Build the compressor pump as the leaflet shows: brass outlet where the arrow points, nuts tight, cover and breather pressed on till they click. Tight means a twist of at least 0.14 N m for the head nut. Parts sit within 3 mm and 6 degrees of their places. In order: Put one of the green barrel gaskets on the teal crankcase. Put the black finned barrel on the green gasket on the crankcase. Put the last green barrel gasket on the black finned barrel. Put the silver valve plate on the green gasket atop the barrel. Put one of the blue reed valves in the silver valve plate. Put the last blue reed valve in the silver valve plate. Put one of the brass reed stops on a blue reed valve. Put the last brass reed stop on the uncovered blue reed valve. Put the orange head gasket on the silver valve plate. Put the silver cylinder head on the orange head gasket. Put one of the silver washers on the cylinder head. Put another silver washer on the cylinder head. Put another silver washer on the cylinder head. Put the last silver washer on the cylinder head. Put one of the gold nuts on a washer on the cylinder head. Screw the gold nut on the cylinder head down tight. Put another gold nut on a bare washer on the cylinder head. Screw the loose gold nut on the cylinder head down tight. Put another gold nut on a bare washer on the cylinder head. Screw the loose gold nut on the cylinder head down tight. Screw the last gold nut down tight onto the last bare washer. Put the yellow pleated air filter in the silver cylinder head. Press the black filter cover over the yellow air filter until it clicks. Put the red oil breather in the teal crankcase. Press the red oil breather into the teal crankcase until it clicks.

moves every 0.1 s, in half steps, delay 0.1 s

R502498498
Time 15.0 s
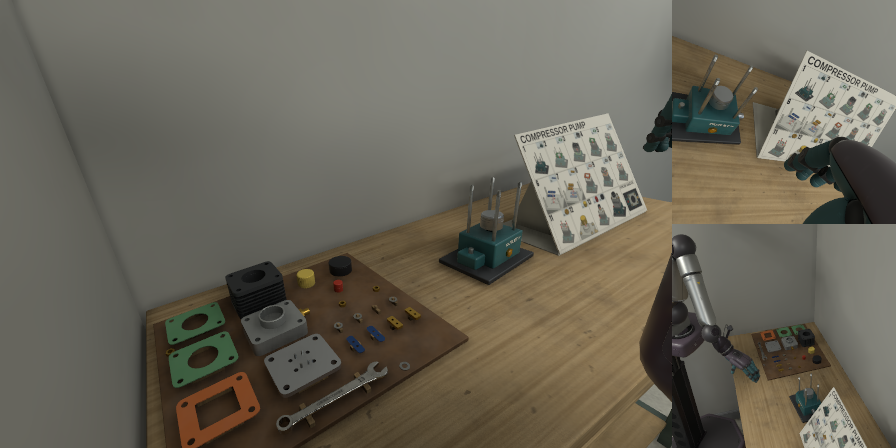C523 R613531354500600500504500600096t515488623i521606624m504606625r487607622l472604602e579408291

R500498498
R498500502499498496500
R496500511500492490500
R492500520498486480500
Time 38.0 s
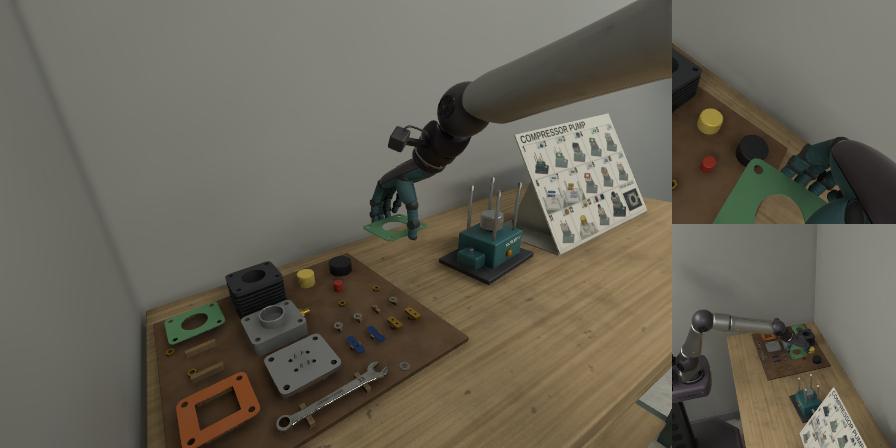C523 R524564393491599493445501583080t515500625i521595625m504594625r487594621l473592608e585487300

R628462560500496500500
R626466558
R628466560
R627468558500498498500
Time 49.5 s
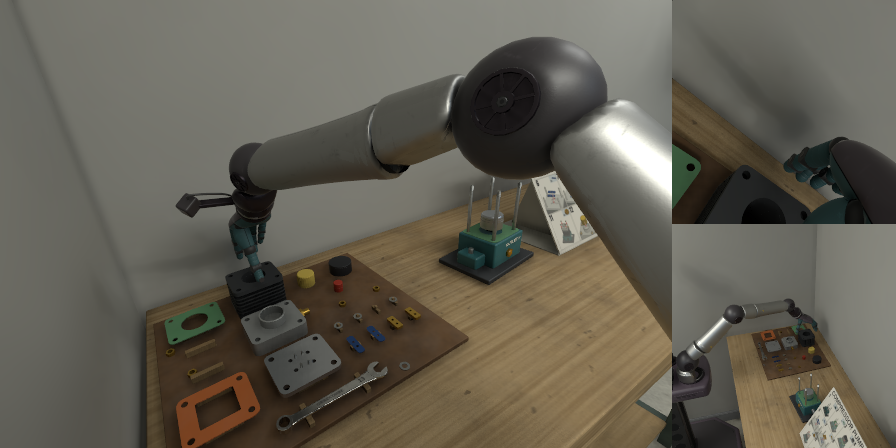C523 R450580391500600500449500586096t515489624i521604625m504604625r487605622l472602604e534509314

R502538500
R502530498
hold
R502506500
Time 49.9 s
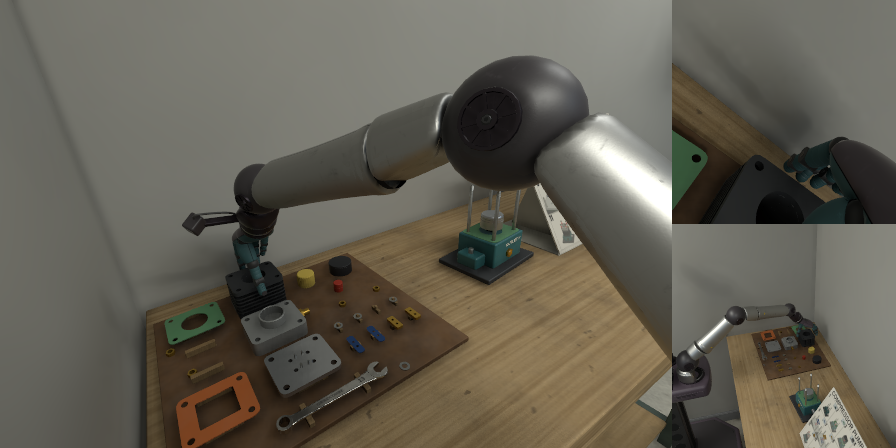C523 R450588391500600500449500586096t515489624i521604625m504604625r487605622l472602604e533511315

hold
hold
Rt500505501i500494501m500495500r500496500l500496502
hold
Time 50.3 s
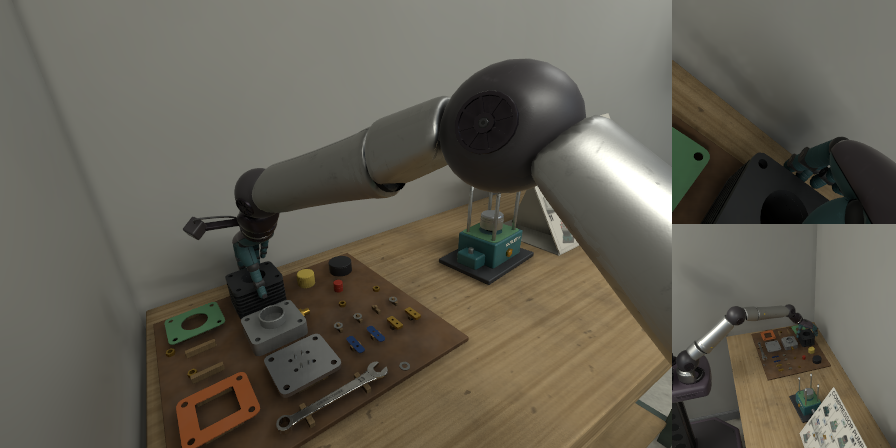C523 R449589391500600500449500586096t515490624i521604625m504604625r487605622l472601604e532512315

Rt500506500i500494500m500495500r500496500l500495502
Rt500505500i500496500m500495500r500496500l500495502
Rt500504500i500496500m500495500r500496500l500495502
Rt500505500i500496500m500495500r500496500l499494501
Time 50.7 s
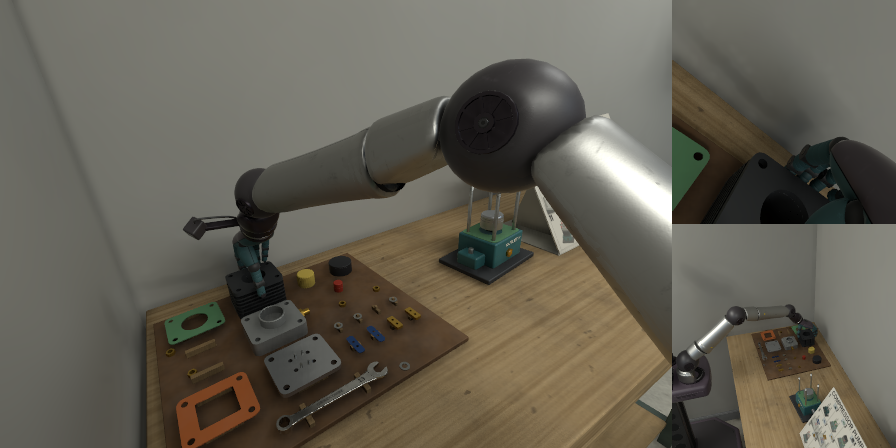C523 R449589391500600500449500586084t515497624i521596626m504597625r487599622l473592608e532512315

Rt500505500i500501500m500495500r500496500l499500500
Rt500511501i500496501m500497500r500493500l499502499
Rt501535499i500482501m500491500
Rt503556490i499470499m500484499r501493500
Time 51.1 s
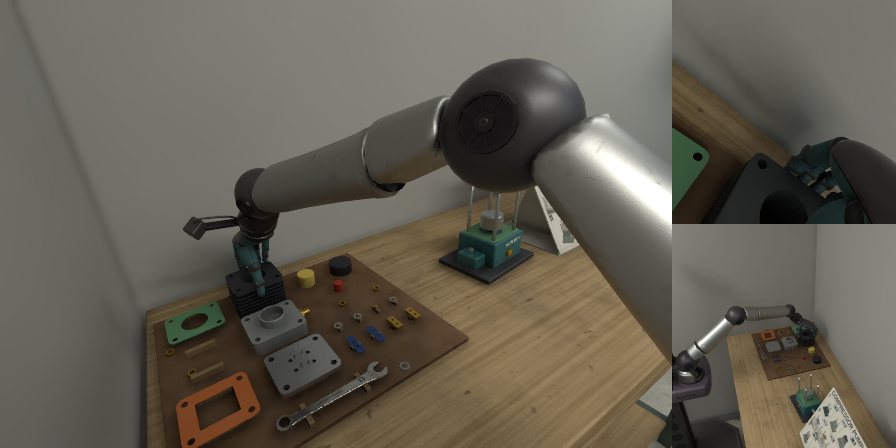C523 R449588391500600500449500586080t515500624i521595626m504595625r487594622l473589609e532512315

R504496499t504561485i499468498m500482498r501492500l500501500
R504492499t505561484i499467497m500481498r501491500l500499500
R502486500
R502476500l500499500
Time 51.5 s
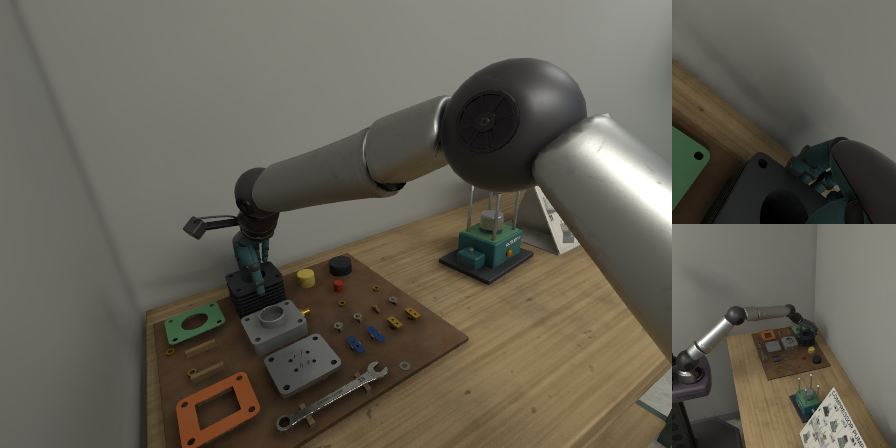C523 R450588391500600500449500586077t515502625i521594626m504594625r488595621l473590609e533512315

R502466500l499501500
R502456500
R502450500
hold
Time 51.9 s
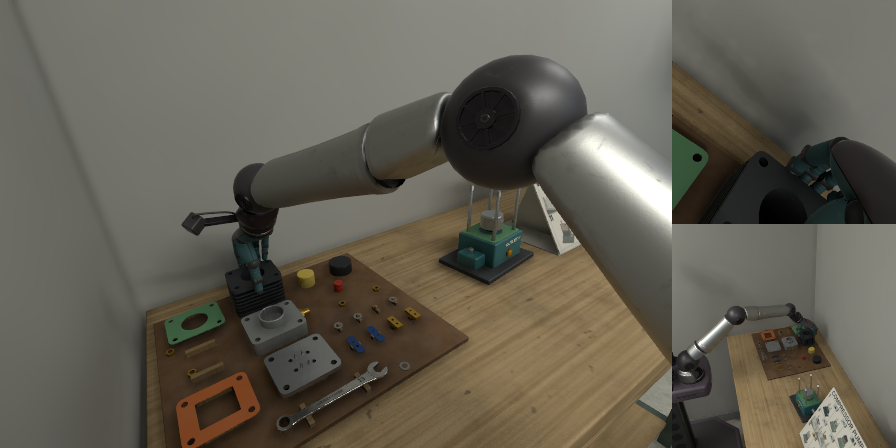C523 R450586391500600499449501586077t518503625i520595626m503595625r487594621l472591609e533511314

R504464499
hold
hold
hold
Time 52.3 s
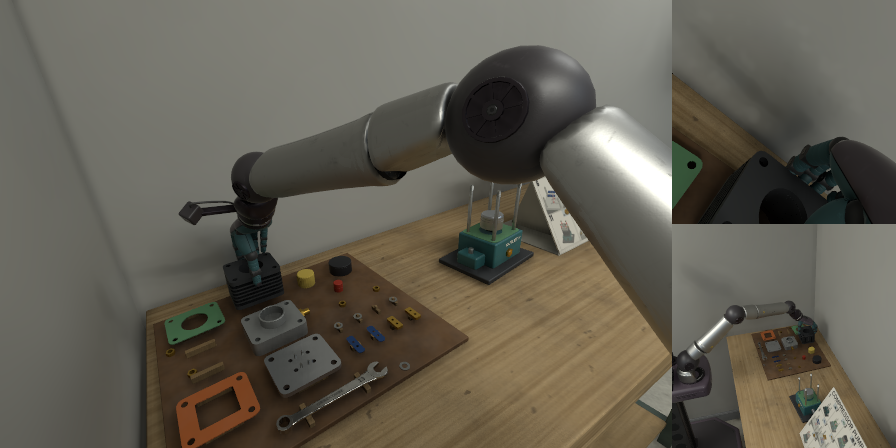C523 R450582391500600500449500586077t518503625i520595626m503595625r487594621l472590609e534510314

R536470506e526488508
R573454515
R608436523500498500500
R623428526
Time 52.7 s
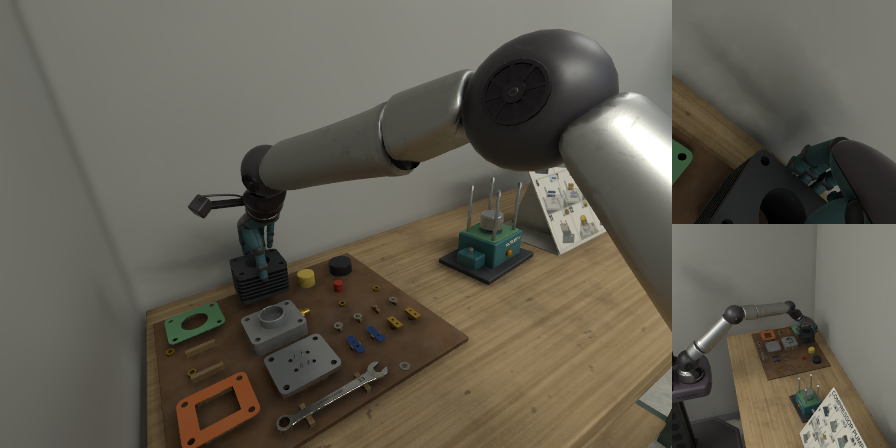C523 R456579393500600500449500586077t519503625i520595625m503595626r487594621l472590609e537507314

R622430524500496500500
R620430523
R620432525500496500500
R622430524
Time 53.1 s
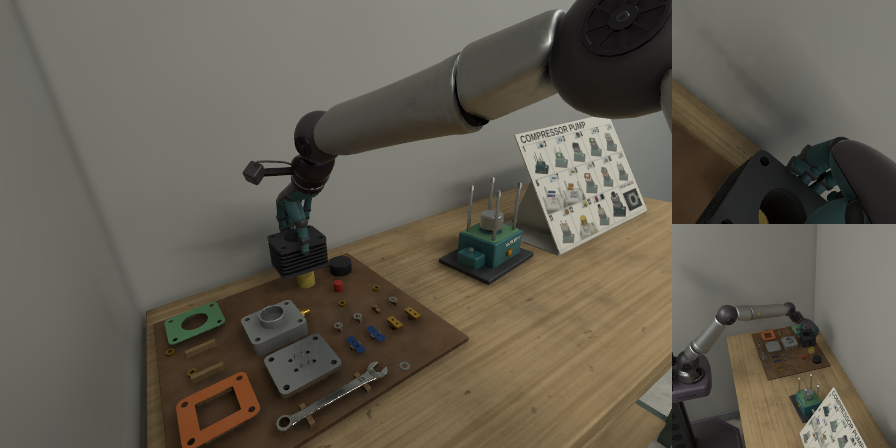C523 R479568397500600500447500585077t519503625i520595625m503595626r487594621l472590609e556497312

R622430524500496500500
R622430524
R620430525
R622432522500498500500e570486491
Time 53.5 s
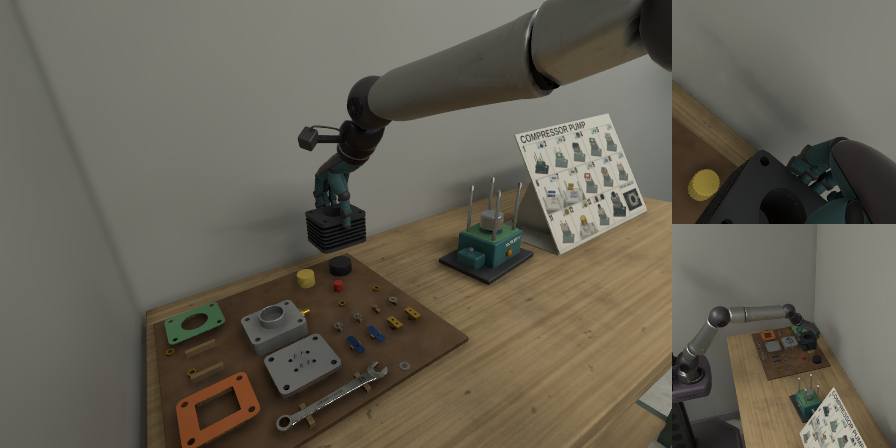C523 R497559401500600500446500584077t519503625i520595625m503595626r487594621l472590609e565493309

R622432524500496500500
R622430524
R622432524500496500500
R620434523
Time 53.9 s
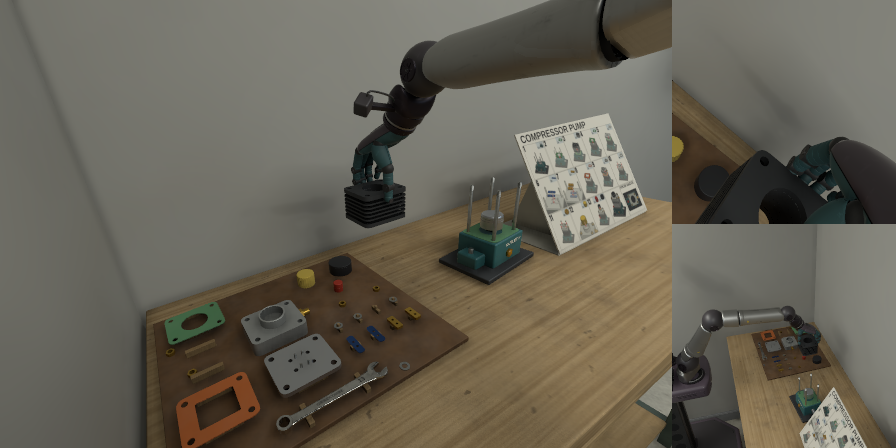C523 R517550405500600500444500583077t519503625i520595625m503595626r487594621l472590609e577491307

R622440524500498500500
R624446524500498500500
R628456525500496500500
R630464524
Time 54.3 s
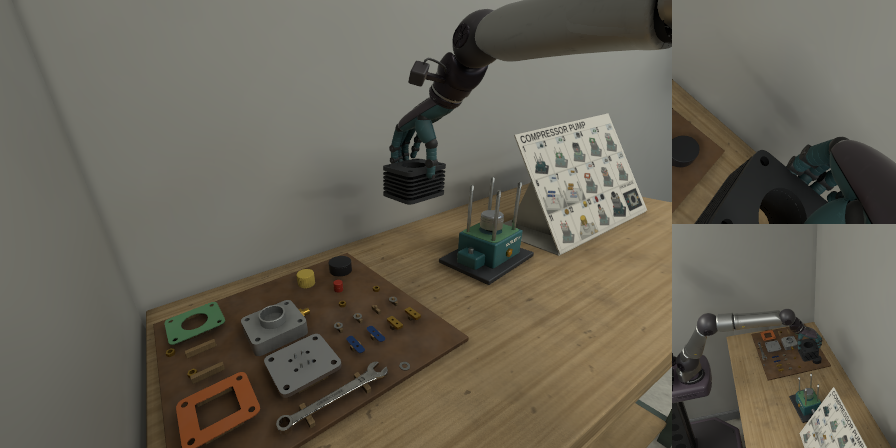C523 R541541410500600500443500582077t519503625i520595625m503595626r487594621l472590609e588491305

R630474524500496500500
R630480524
R630488524500496500500
R628492525e552538523
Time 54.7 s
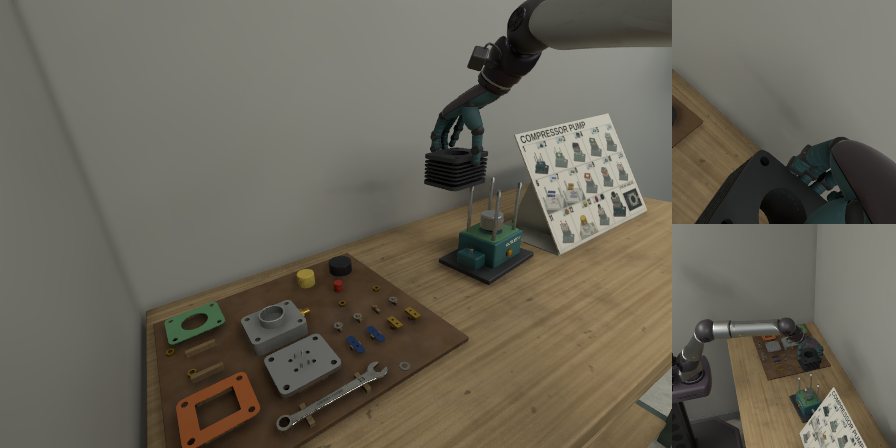C523 R560539414500600499441501581077t519503625i520595625m503595626r487594621l472590609e594493307

R615494522e547538527
R598494517502498500500e538534522
R561492509e520522516
Re506512511
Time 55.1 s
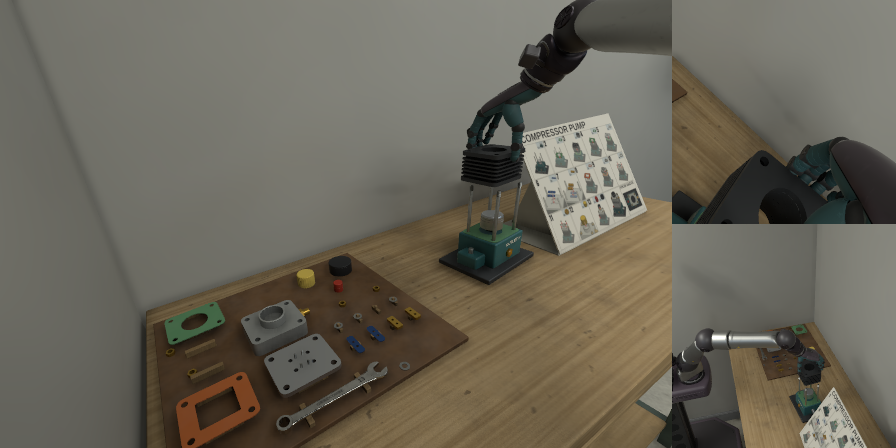C523 R580540418500600500440500580077t519503625i520595625m503595626r487594621l472590609e603499310

hold
hold
R499486496
hold
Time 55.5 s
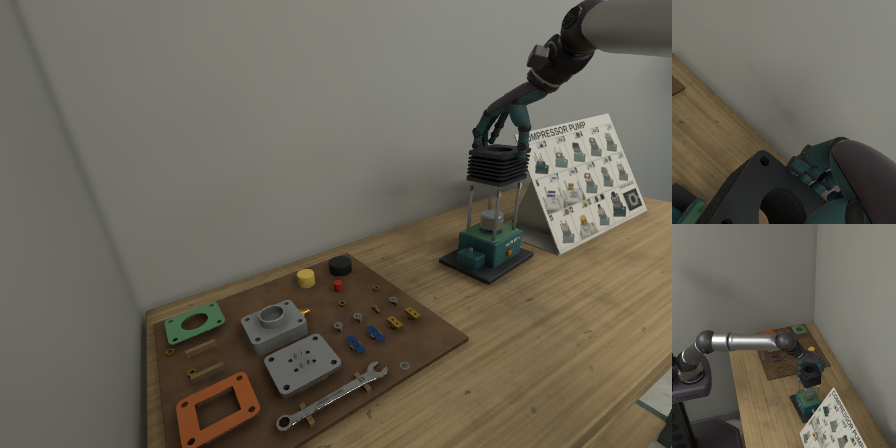C523 R581541419500600500440500580077t519503625i520595625m503595626r487594621l472590609e604501311

R499492496500500498500
R497500495501498496500
R496506493501496496500
R498506492
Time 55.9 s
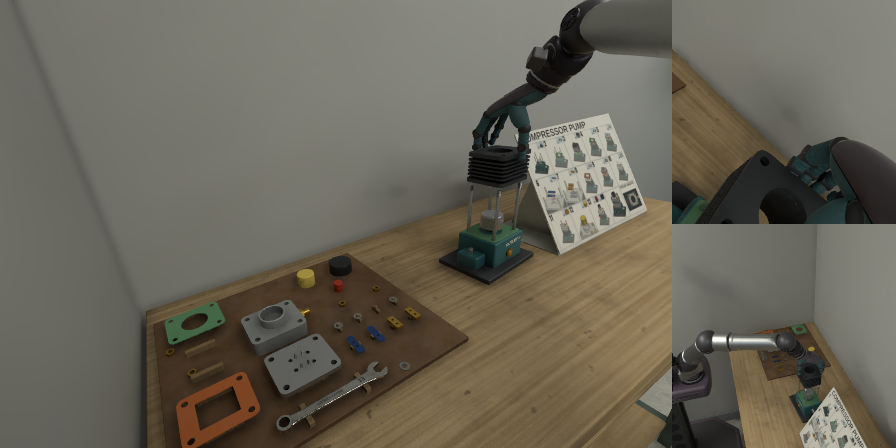C523 R581542419502600500439501579077t519503625i520595625m503595626r487594621l472590609e604501311

R499504494
R499502496
R499500496
R499494496
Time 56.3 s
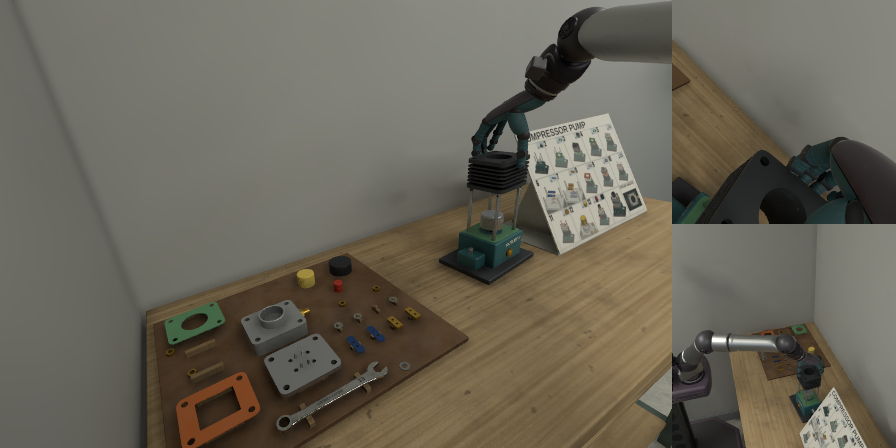C523 R581545418502600500438501579077t519503625i520595625m503595626r487594621l472590609e604500310

hold
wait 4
R497486495
R496486493
hold
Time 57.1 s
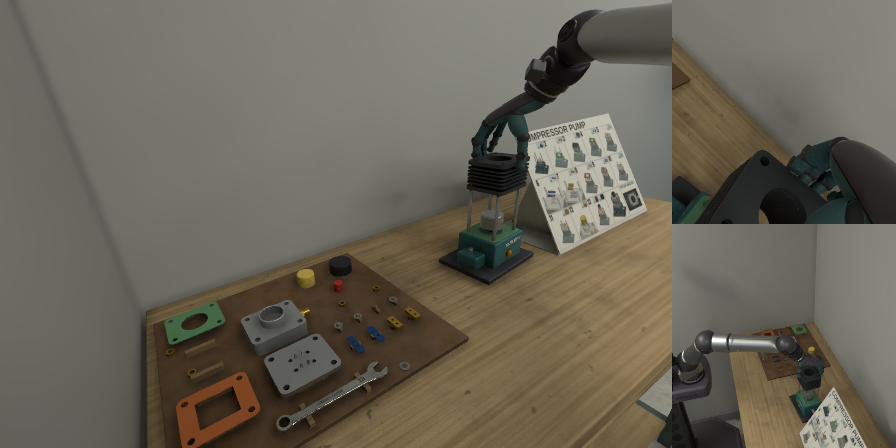C523 R581545418502600500438501579077t519503625i520595625m503595626r487594621l472590609e604500310

R497486495
hold
hold
R499506496
R499526496
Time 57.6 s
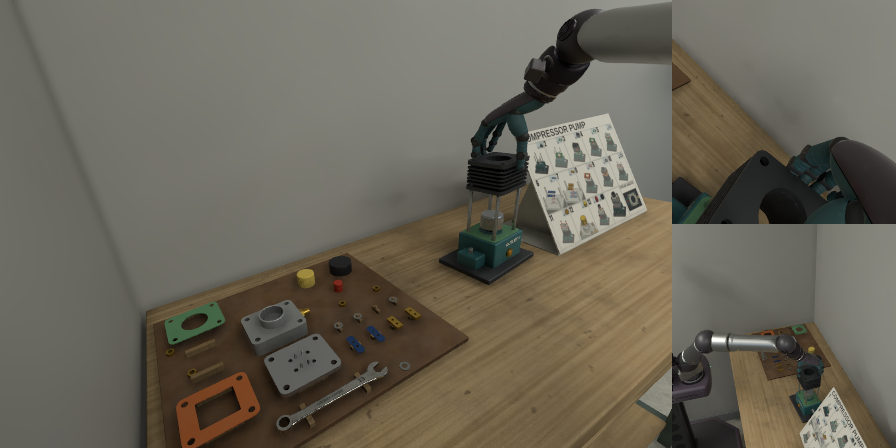C523 R581545418502600500438501579077t519503625i520595625m503595626r487594621l472590609e604500310

R499544494
R499548494
R499546494
R499544496
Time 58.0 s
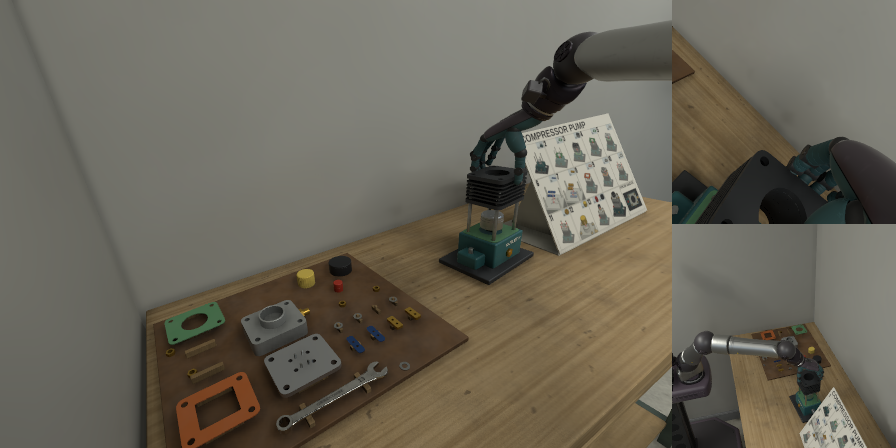C523 R581554418502600500438501579077t519503625i520595625m503595626r487594621l472590609e606501310

R497546497
R497546497
R497546495
R499542494
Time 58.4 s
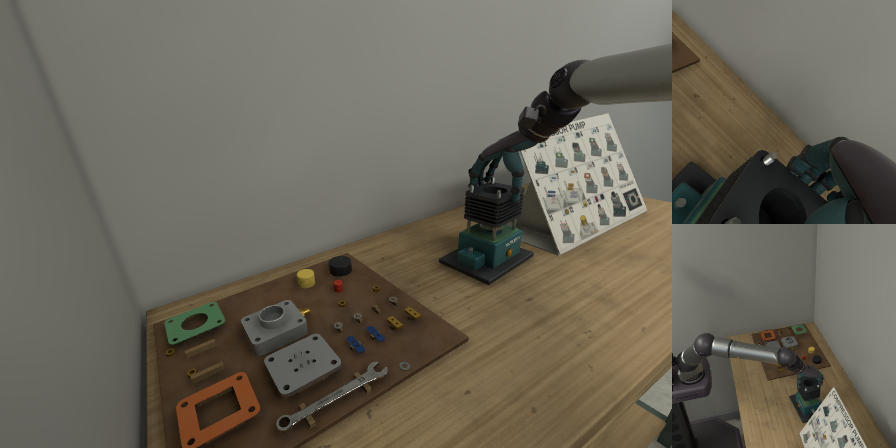C523 R581564418502600500438501579077t519503625i520595625m503595626r487594621l472591609e607502310

R499534494m501482498l501496501
R501526494
Rl502496501
hold
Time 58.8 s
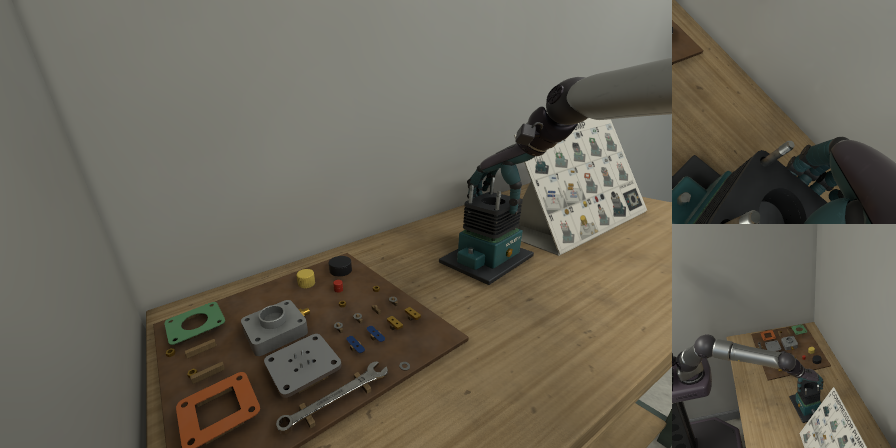C523 R581569419503600502438501578077t520503625i520595626m503594626r487593621l471593608e608503311

hold
R500502492i500467498m501483498l502494502
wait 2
R500510492t499532498i500483501m501491500r500496500l501498501
Rt500499500i500499500m500499500r500499500l500501500
Rt500498500i500502500m500502500r500502500l500502500
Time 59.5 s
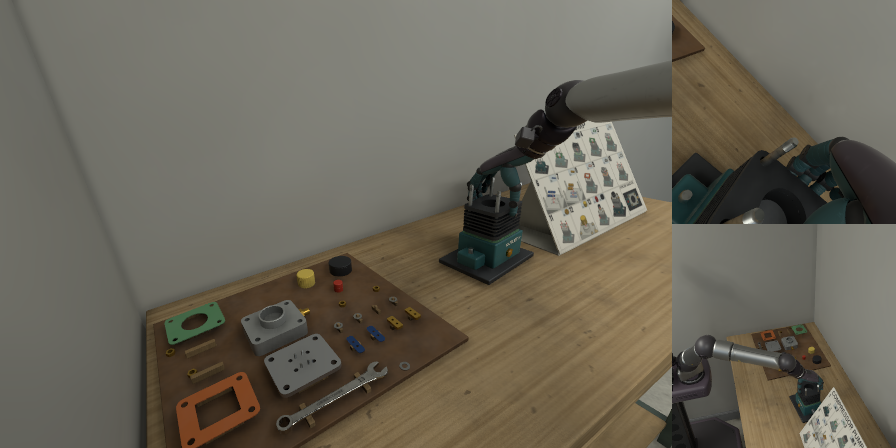C523 R581570419503600501438501578077t520502625i520595626m503594626r487593621l471595607e608504312

Rt500497500i500505500m500505500r500505500l501499500
Rt499495500m500509500r500510500l502505497
R502510489t497493499i501505500m500507500l502505497
Rt496495499l502505497
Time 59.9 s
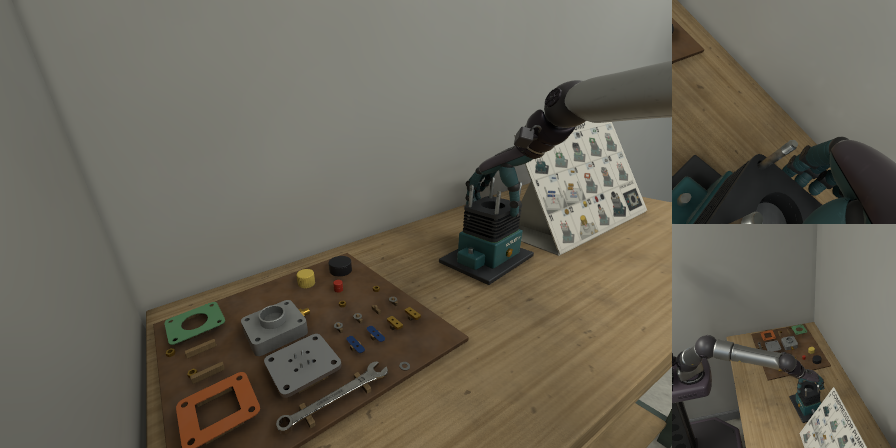C523 R581570419503600501438501578091t519495625i520600626m503601626r487601622l471601604e608504312

Rm501501500l502502498
hold
Rt499500500l502500500
Rl502499500
Rl502499501
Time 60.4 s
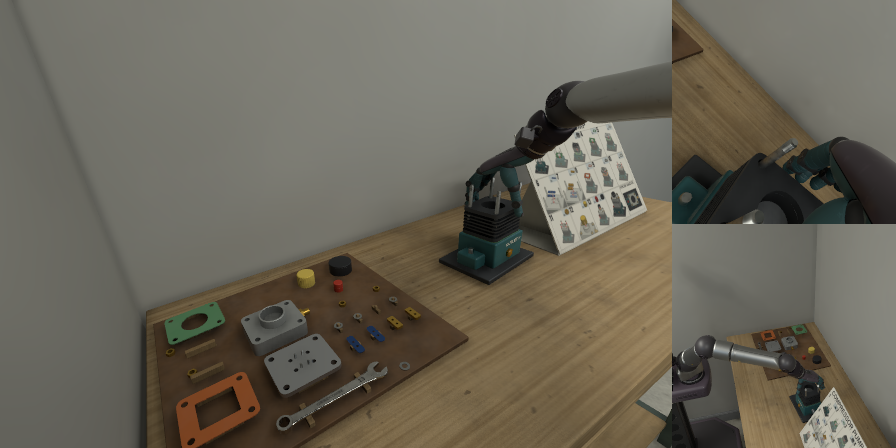C523 R581570419502600501438501579096t516491624i521602625m504603626r487603621l472604602e609504312

hold
Rl501500500
R501504494t500501501i500501500m500501500l500501500
R501492494t500501500i500499500m500499499l500497502
R501476494i500499500l500497502
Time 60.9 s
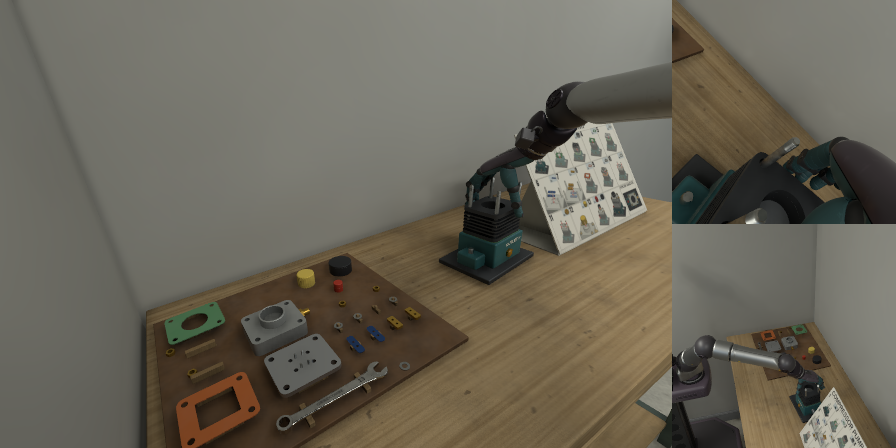C523 R581570419502600501438501579096t515491624i521602625m504604626r487603621l472606601e609504312

R501464494i500501500l501495503
R503458493
R501456496i500504499l500499501
R500454498l499501500
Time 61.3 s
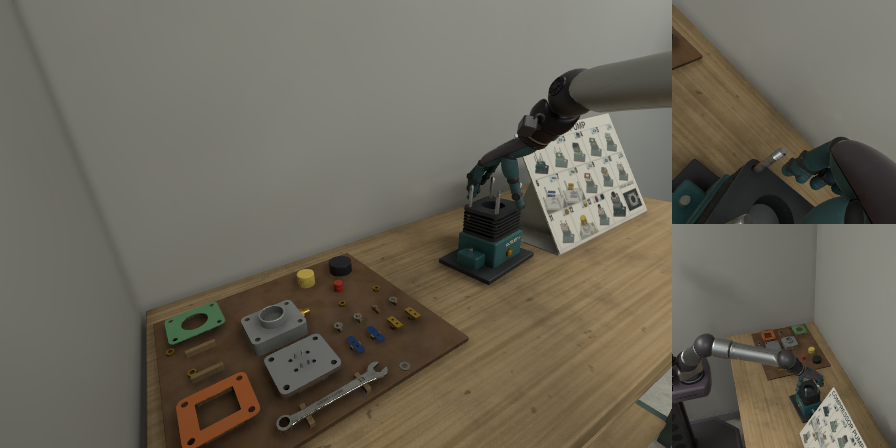C523 R581565418502600500438501579094t516492624i521600626m504602625r487603621l473601604e608503311

R500454498
R499454496
R499454496
R495452495
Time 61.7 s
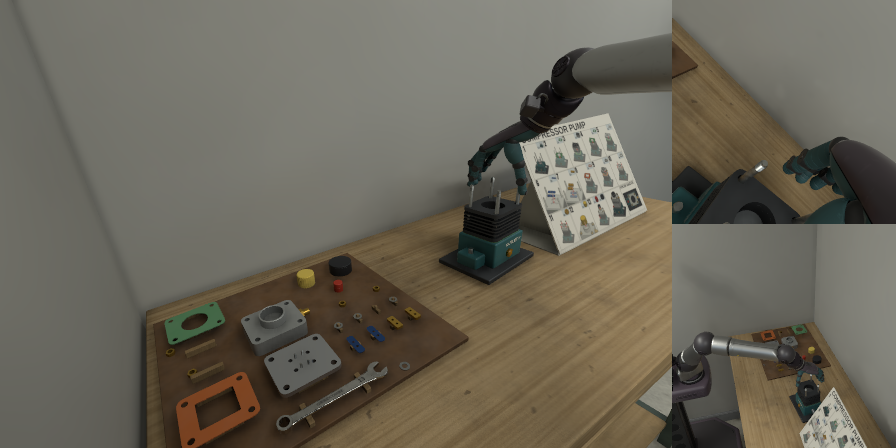C523 R581557418502600500438501579095t515492624i521602625m504602625r487603621l472602604e606501310

R475450489t500499500
R449452481500502500500
R413468470
R389490461
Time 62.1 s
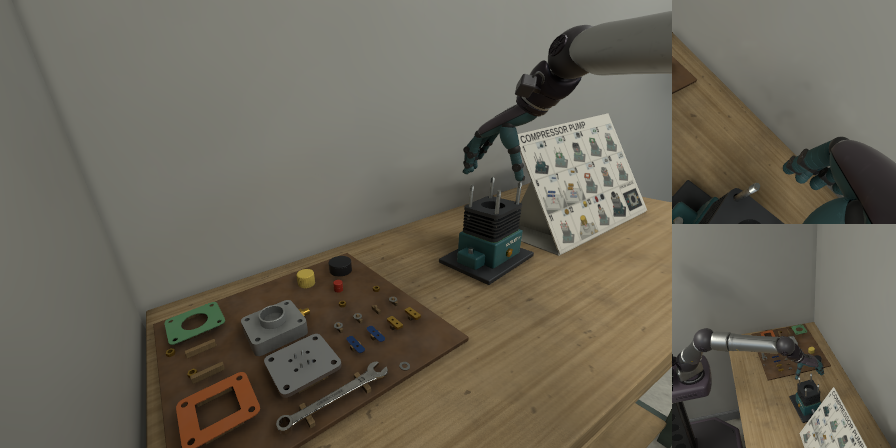C523 R576549416502600500439501579096t515491624i521602625m504602625r487603621l472602604e603499309

R374512456500502500500
R371522455e459472480
R369528455500504502500
R369528455
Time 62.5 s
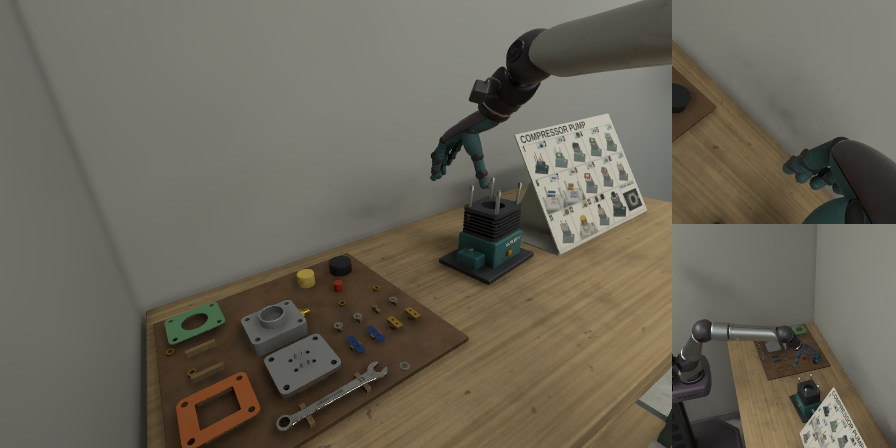C523 R555551410502600500440501580096t515491624i521602625m504602625r487603621l472602604e596493305

R372530457
R372528457500502500500
R372528457500502500500
R371528455
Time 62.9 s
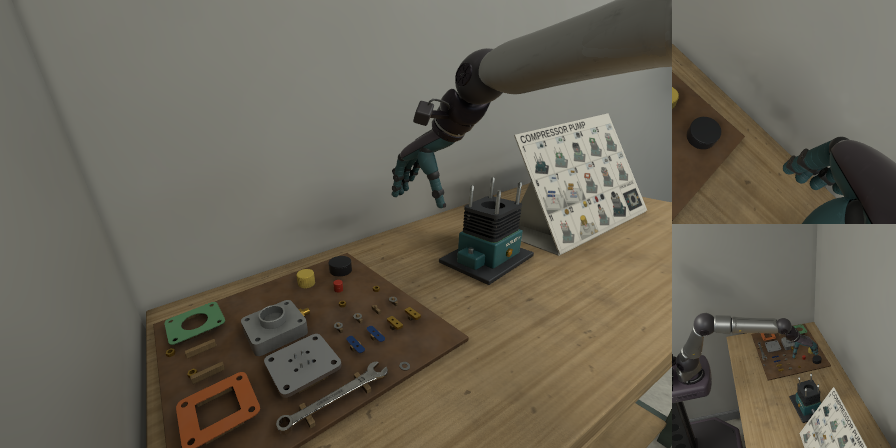C523 R533556403502600500441501581096t515491624i521602625m504602625r487603621l472602604e588490303

R371530455500502502500
R371528455500502502500
R372528457
R372528457500502500500
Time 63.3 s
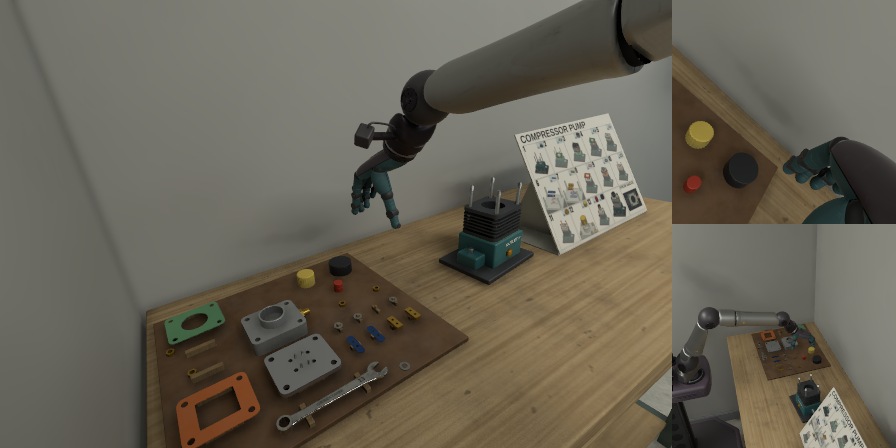C523 R511561396501600500442501581096t515491624i521602625m504602625r487603621l472602604e577488303

R372530457500504500500e429512512
R372530457
R372528457
R374528456500502502500
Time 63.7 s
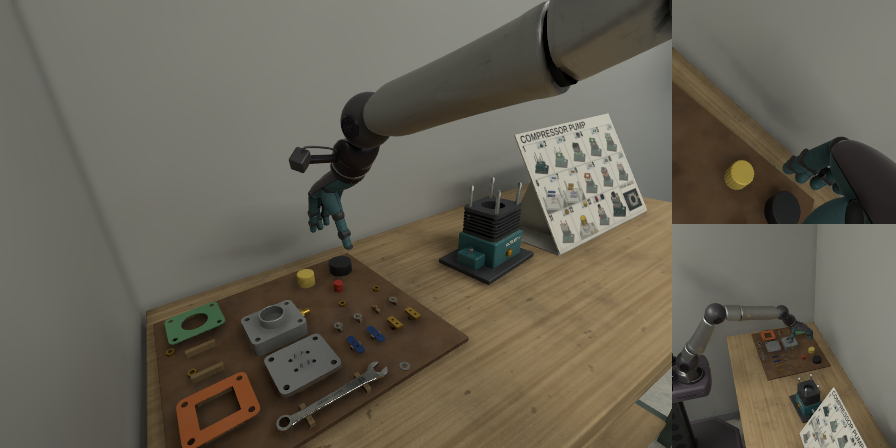C523 R486567388501600499444501583096t515491624i521602625m504602625r487603621l472602604e562491305

R372528457
R374530456500502502500
R372530457
R374530456500504502500
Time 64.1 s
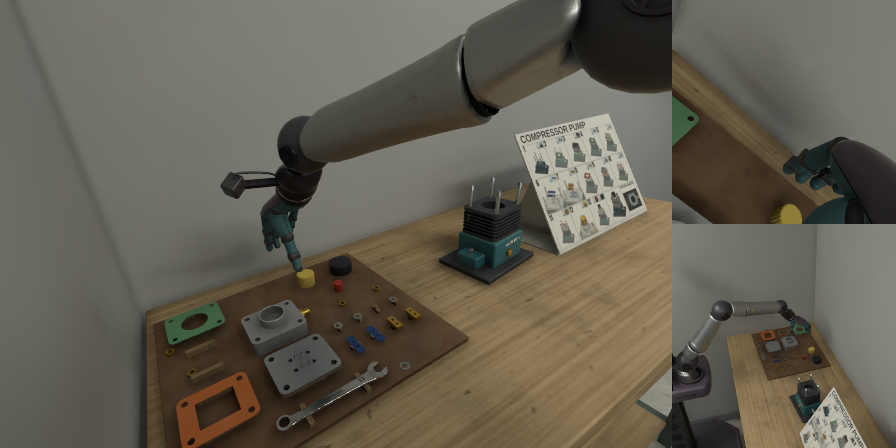C523 R466572382501600499444501583096t515491624i521602625m504602625r487603621l472602604e551494306

R374528456
R374528456
R374528458
R383526460500502500500
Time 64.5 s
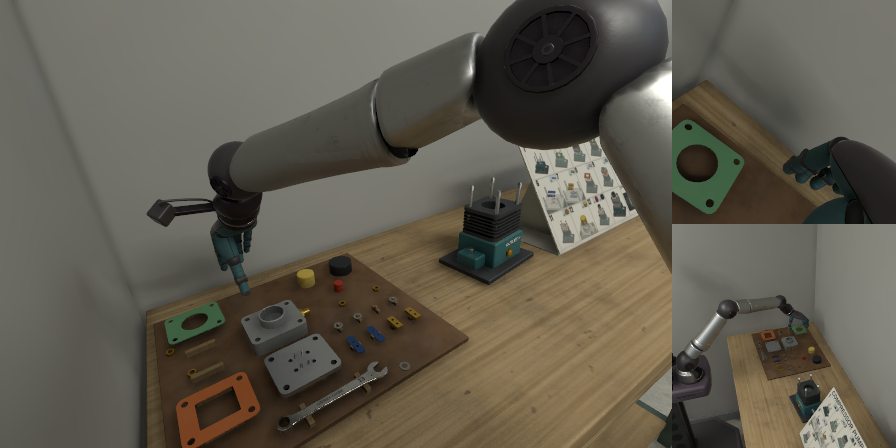C523 R444577375500600499446501584096t515491624i521602625m504602625r487603621l472602604e535502306

R420518473
R460508484
hold
hold
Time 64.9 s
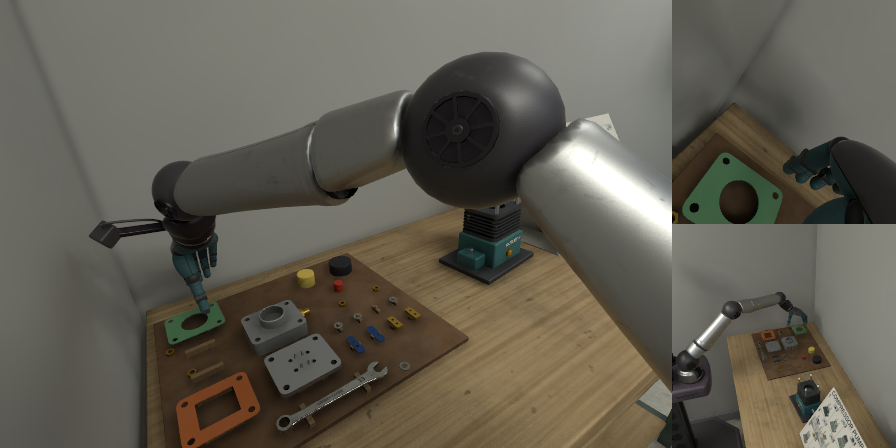C523 R431580371501600499447501585096t515491624i521602625m504602625r487603621l472602604e523511305

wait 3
R504498499
R506498501
R507498503
hold
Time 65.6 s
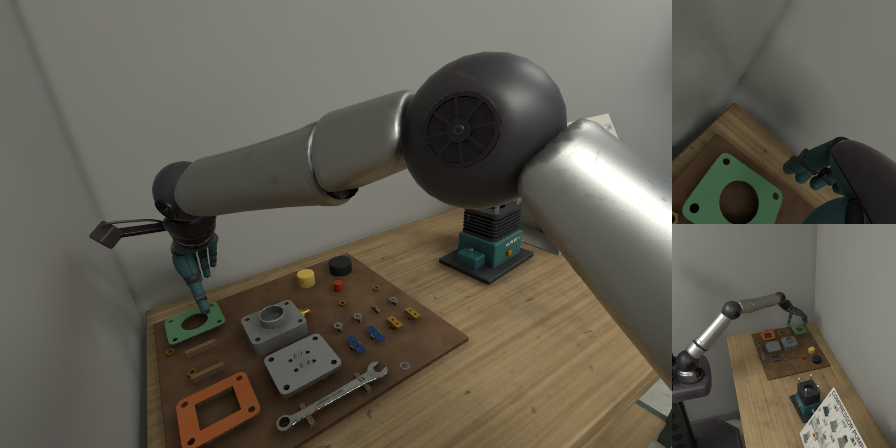C523 R431580371501600499446501584096t515491624i521602625m504602625r487603621l472602604e523511305

hold
hold
R488514503499500504500
R475530508498500509500
R461544511495500513500
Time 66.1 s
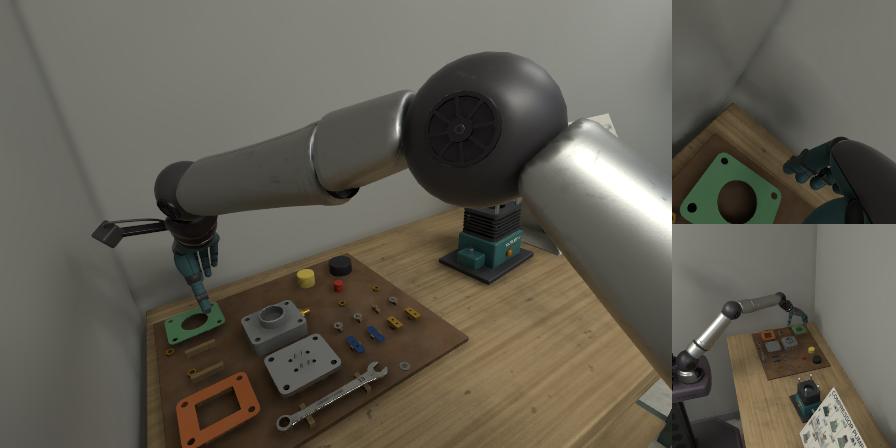C523 R430581372499600499446501584096t515491624i521602625m504602625r487603621l472602604e522512306

R459546511495500513500
R469546509496500511500e483546524
R480544504497500507500
R492544502
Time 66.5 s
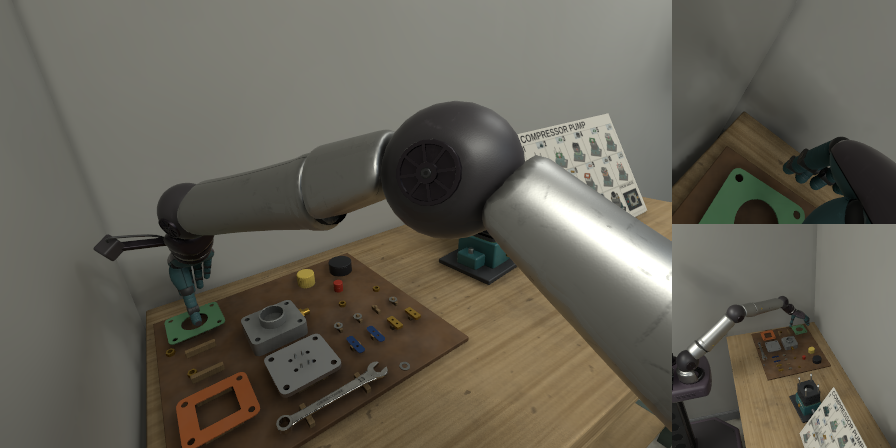C523 R424589374493600496446500584096t515491624i521602625m504602625r487603621l472602604e519518309

R498542500
R502534500
R502526500
R504514499
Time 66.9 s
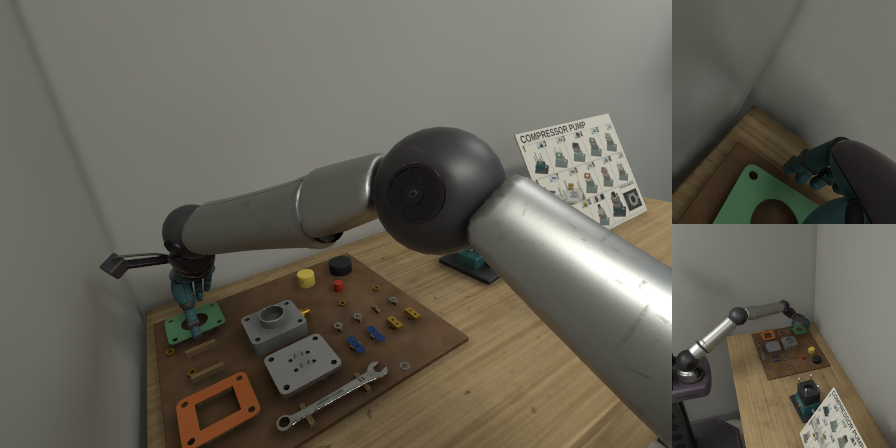C523 R422596374492600495446500584096t515491624i521602625m504602625r487603621l472602604e518522311

hold
hold
hold
Rt500505500i500497500m500494500r500495500l500498501
Ri500492500l501494503
